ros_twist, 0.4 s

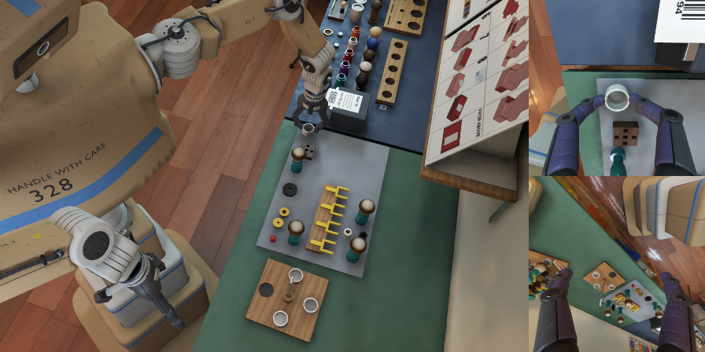R 325 1 273, 6 21 -98, -97 25 0, 126, tips 0 -74 146, 0 74 147. L 91 669 33, 0 0 -100, 84 55 0, 32, tips 0 25 146, 0 -23 146. Base. Camera 661 -63 1151, -39 38 -84, 66 75 2

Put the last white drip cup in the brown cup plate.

right_twist: {linear: {x: 0.000, y: 0.000, z: 0.000}, angular: {x: 0.00, y: 0.00, z: 0.00}}
right_gripper: {position: 0.126}
right_thumb: {thumb_x: 0.000, thumb_y: 0.000, thumb_z: 0.000}
right_index: {index_x: 0.000, index_y: 0.000, index_z: 0.000}
left_twist: {linear: {x: -0.002, y: -0.001, z: 0.107}, angular: {x: 0.00, y: 0.00, z: 0.00}}
left_gripper: {position: 0.018}
left_thumb: {thumb_x: 0.000, thumb_y: 0.000, thumb_z: 0.000}
left_index: {index_x: 0.000, index_y: 0.000, index_z: 0.000}
cmd_vel: {linear: {x: 0.000, y: 0.000}, angular: {z: 0.000}}
